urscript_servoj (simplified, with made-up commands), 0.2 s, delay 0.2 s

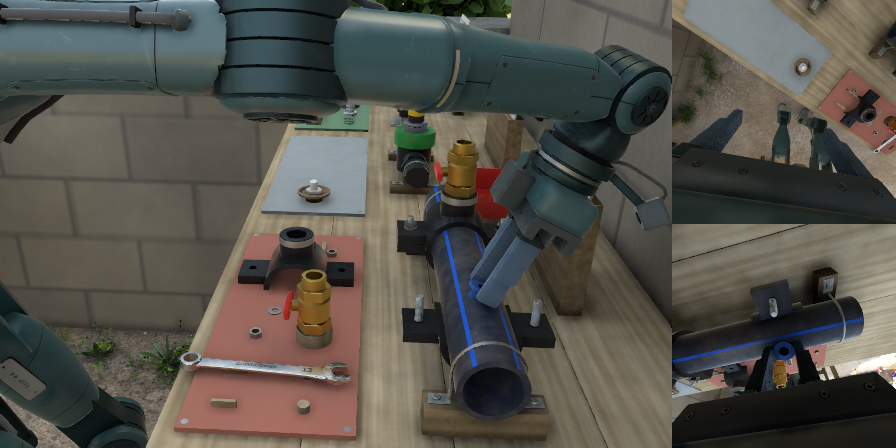R joints 93 29 -111 39 -61 103 -151, 540 -309 101, -41 13 -90, -34 -94 2, 28. L joints 109 49 -87 108 -73 102 -119, 415 205 263, 0 0 -100, 0 -100 0, 110. Torso joints 412. Base. Camera 236 -776 413, 27 86 -42, 95 -30 1
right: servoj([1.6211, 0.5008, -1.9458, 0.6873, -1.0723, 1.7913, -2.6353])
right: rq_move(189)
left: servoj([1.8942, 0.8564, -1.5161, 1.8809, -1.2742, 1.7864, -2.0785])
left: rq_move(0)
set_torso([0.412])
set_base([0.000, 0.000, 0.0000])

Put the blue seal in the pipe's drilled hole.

right: servoj([1.6473, 0.5327, -1.9470, 0.7609, -1.0869, 1.7595, -2.5977])
right: rq_move(213)
left: servoj([1.8948, 0.8565, -1.5158, 1.8817, -1.2737, 1.7866, -2.0777])
